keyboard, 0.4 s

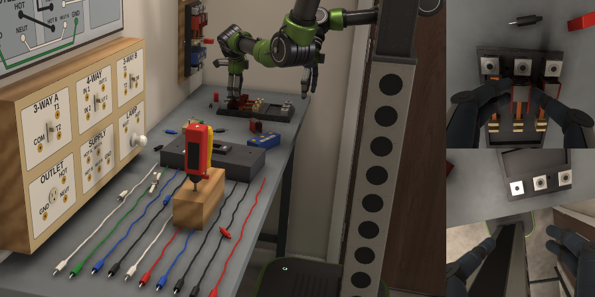R 303 526 1833, -1 100 0, 36 0 93, 69, tips 0 -43 145, 12 43 147, -12 42 147. L 69 582 1945, 4 100 6, 28 -7 96, 23, tips 0 21 145, 12 -19 147, -12 -19 147. Base. Camera 1492, 1 38 93, 100 -4 0

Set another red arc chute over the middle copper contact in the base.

L> a1 f4 x15
